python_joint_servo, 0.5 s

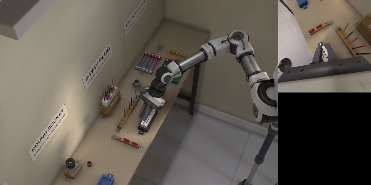R joints 77 94 -101 111 -71 42 -29, 754 -65 76, 39 51 -77, 79 -61 0, 17. Torso joints 617. Camera 596 928 1534, 10 -61 -79, -99 -13 -3
arm.servo_j([1.350, 1.648, -1.756, 1.940, -1.242, 0.725, -0.507])
arm.gripper.move(0.017)
torso.move(0.617)

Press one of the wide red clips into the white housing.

arm.servo_j([1.230, 1.859, -1.905, 2.099, -1.834, 0.490, 0.529])
torso.move(0.618)
